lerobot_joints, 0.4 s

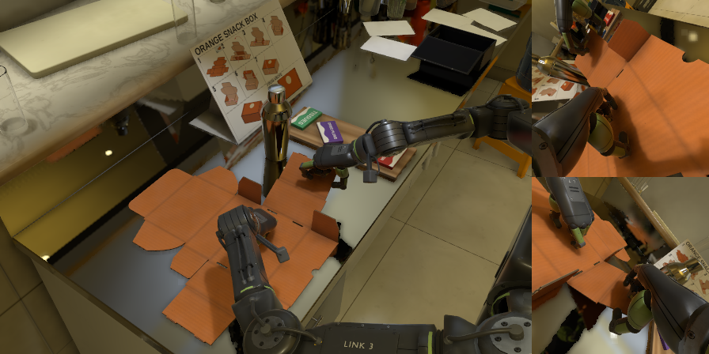R joints 54 53 -67 112 33 -57 43, 529 -193 65, 21 -3 -98, 93 33 19, 29, tips 15 17 107, 16 78 107, 6 44 74, -10 41 66, -22 39 60. L joints 66 20 -78 64 91 -49 -60, 579 15 0, 25 -1 -97, -3 100 -2, 29, tips 14 -16 107, 16 -78 107, 6 -44 75, -10 -41 66, -22 -39 59. Torso joints 393. Base. Camera 115 620 911, 43 -60 -67, -82 -58 -1
{"right_j1.pos": 54.0, "right_j2.pos": 52.8, "right_j3.pos": -66.6, "right_j4.pos": 111.5, "right_j5.pos": 32.8, "right_j6.pos": -57.0, "right_j7.pos": 43.4, "right_grip.pos": 30, "right_thumb_x.pos": 15.2, "right_thumb_y.pos": 16.9, "right_thumb_z.pos": 106.7, "right_index_x.pos": 16.0, "right_index_y.pos": 77.9, "right_index_z.pos": 107.2, "right_middle_x.pos": 6.1, "right_middle_y.pos": 43.6, "right_middle_z.pos": 73.9, "right_ring_x.pos": -9.7, "right_ring_y.pos": 40.7, "right_ring_z.pos": 65.9, "right_little_x.pos": -21.6, "right_little_y.pos": 39.3, "right_little_z.pos": 59.7, "left_j1.pos": 66.1, "left_j2.pos": 19.7, "left_j3.pos": -78.0, "left_j4.pos": 64.2, "left_j5.pos": 91.4, "left_j6.pos": -48.8, "left_j7.pos": -59.5, "left_grip.pos": 31, "left_thumb_x.pos": 14.3, "left_thumb_y.pos": -16.3, "left_thumb_z.pos": 106.9, "left_index_x.pos": 15.9, "left_index_y.pos": -77.8, "left_index_z.pos": 107.5, "left_middle_x.pos": 6.0, "left_middle_y.pos": -43.6, "left_middle_z.pos": 74.5, "left_ring_x.pos": -9.6, "left_ring_y.pos": -40.6, "left_ring_z.pos": 65.5, "left_little_x.pos": -21.5, "left_little_y.pos": -39.0, "left_little_z.pos": 59.4, "t1.pos": 392.7, "forward.pos": 0.0, "left.pos": 0.0, "turn_left.pos": 0.0}

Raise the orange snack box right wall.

{"right_j1.pos": 54.6, "right_j2.pos": 50.2, "right_j3.pos": -66.3, "right_j4.pos": 114.7, "right_j5.pos": 25.5, "right_j6.pos": -62.5, "right_j7.pos": 46.3, "right_grip.pos": 29, "right_thumb_x.pos": 14.6, "right_thumb_y.pos": 18.3, "right_thumb_z.pos": 105.8, "right_index_x.pos": 15.9, "right_index_y.pos": 77.3, "right_index_z.pos": 107.3, "right_middle_x.pos": 6.1, "right_middle_y.pos": 44.3, "right_middle_z.pos": 74.6, "right_ring_x.pos": -9.8, "right_ring_y.pos": 41.0, "right_ring_z.pos": 66.1, "right_little_x.pos": -21.4, "right_little_y.pos": 39.4, "right_little_z.pos": 59.7, "left_j1.pos": 64.3, "left_j2.pos": 19.0, "left_j3.pos": -78.1, "left_j4.pos": 62.0, "left_j5.pos": 92.1, "left_j6.pos": -48.3, "left_j7.pos": -62.5, "left_grip.pos": 35, "left_thumb_x.pos": 13.9, "left_thumb_y.pos": -13.2, "left_thumb_z.pos": 109.8, "left_index_x.pos": 15.9, "left_index_y.pos": -79.3, "left_index_z.pos": 108.9, "left_middle_x.pos": 6.0, "left_middle_y.pos": -43.6, "left_middle_z.pos": 74.6, "left_ring_x.pos": -9.6, "left_ring_y.pos": -40.6, "left_ring_z.pos": 65.6, "left_little_x.pos": -21.3, "left_little_y.pos": -39.0, "left_little_z.pos": 59.5, "t1.pos": 392.1, "forward.pos": 0.0, "left.pos": 0.0, "turn_left.pos": 0.0}
